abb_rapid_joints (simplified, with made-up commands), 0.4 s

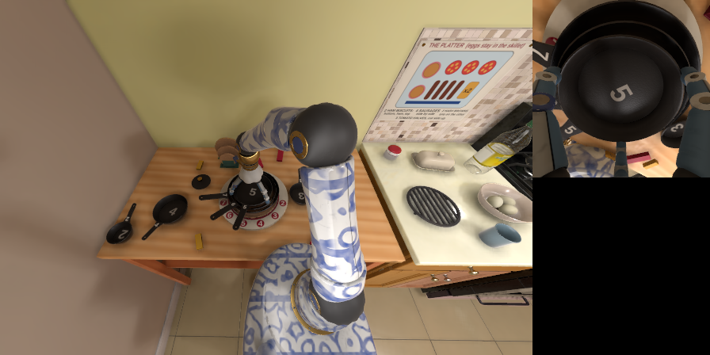R joints -20 26 11 108 -8 46 110, 448 208 85, 1 0 -100, 25 -97 1, 142, tips 0 -90 142, 78 45 142, -76 44 143. Torso joints 569. Base. Head 0 52. Camera 16 151 707, 62 0 -78, 0 -100 0
MoveAbsJ [-19.5,26.4,11.1,108.2,-7.5,45.7,110.3], v10, fine, tool0;
g_MoveTo 142.1;
Set_thumb [0.0,-90.2,141.6];
Set_index [77.6,44.8,141.5];
Set_middle [-75.8,43.6,142.9];
Set_torso [568.9];
Set_base [0.0,0.0,0.0];
Set_head [0.0,51.6];

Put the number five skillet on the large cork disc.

MoveAbsJ [-19.3,26.3,11.1,108.2,-7.3,45.8,110.0], v10, fine, tool0;
Set_thumb [0.0,-92.1,140.2];
Set_index [79.1,45.5,140.4];
Set_middle [-77.0,44.6,141.9];
Set_base [0.0,0.1,0.0];
